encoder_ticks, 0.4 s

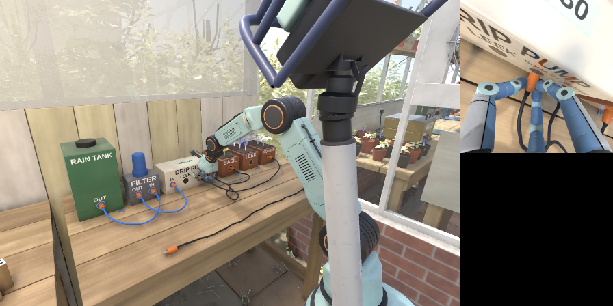R joints 8 21 90 -7 25 100, 635 -105 52, 53 -15 -84, -21 -98 4, 6, tips 0 -24 145, 6 2 147, -2 2 145. Torso joints 134. Base. Camera -129 603 527, 61 -72 -32, -76 -65 1
2137,2287,3071,1969,2331,3183,6,0,-24,145,6,2,147,-2,2,145,134,0,0,2048

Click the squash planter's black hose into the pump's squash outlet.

2193,2308,3052,2328,2337,2893,45,0,10,124,-35,-20,98,35,-20,101,134,0,0,2048
